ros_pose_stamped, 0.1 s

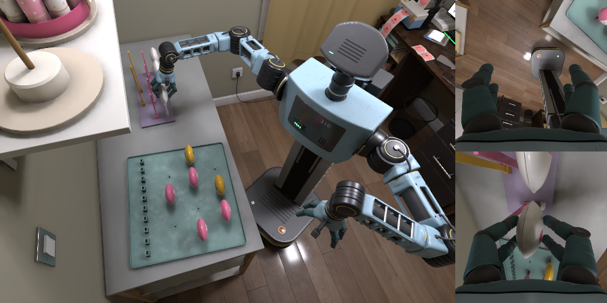R 303 -650 183, 23 -12 -97, -85 45 -26, 33, tips 19 -24 131, 19 25 131, -19 25 131, -19 -25 131. L 345 222 320, 0 0 -100, 0 -100 0, 112, tips 19 66 131, 19 -66 131, -19 -66 131, -19 66 131. Base. Camera 739 181 1157, -38 -35 -86, -72 70 3
right_pose: {position: {x: 0.3029, y: -0.6500, z: 0.1833}, orientation: {x: -0.511, y: 0.850, z: -0.110, w: 0.071}}
right_gripper: {position: 0.0329}
right_thumb: {thumb_x: 0.0188, thumb_y: -0.0243, thumb_z: 0.1306}
right_index: {index_x: 0.0186, index_y: 0.0248, index_z: 0.1310}
right_middle: {middle_x: -0.0186, middle_y: 0.0252, middle_z: 0.1312}
right_ring: {ring_x: -0.0186, ring_y: -0.0248, ring_z: 0.1310}
left_pose: {position: {x: 0.3448, y: 0.2218, z: 0.3201}, orientation: {x: 1.000, y: 0.000, z: -0.001, w: 0.000}}
left_gripper: {position: 0.1117}
left_thumb: {thumb_x: 0.0186, thumb_y: 0.0661, thumb_z: 0.1310}
left_index: {index_x: 0.0186, index_y: -0.0661, index_z: 0.1310}
left_middle: {middle_x: -0.0186, middle_y: -0.0661, middle_z: 0.1310}
left_ring: {ring_x: -0.0186, ring_y: 0.0661, ring_z: 0.1310}
base: {forward: 0.0000, left: 0.0000, turn_left: 0.000}

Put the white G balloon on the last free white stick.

right_pose: {position: {x: 0.3034, y: -0.6500, z: 0.1773}, orientation: {x: -0.511, y: 0.849, z: -0.111, w: 0.071}}
right_gripper: {position: 0.0179}
right_thumb: {thumb_x: 0.0185, thumb_y: -0.0173, thumb_z: 0.1290}
right_index: {index_x: 0.0196, index_y: 0.0119, index_z: 0.1271}
right_middle: {middle_x: -0.0176, middle_y: 0.0113, middle_z: 0.1273}
right_ring: {ring_x: -0.0176, ring_y: -0.0125, ring_z: 0.1278}
left_pose: {position: {x: 0.3447, y: 0.2217, z: 0.3201}, orientation: {x: 1.000, y: 0.000, z: -0.001, w: 0.000}}
base: {forward: 0.0000, left: -0.0001, turn_left: 0.000}
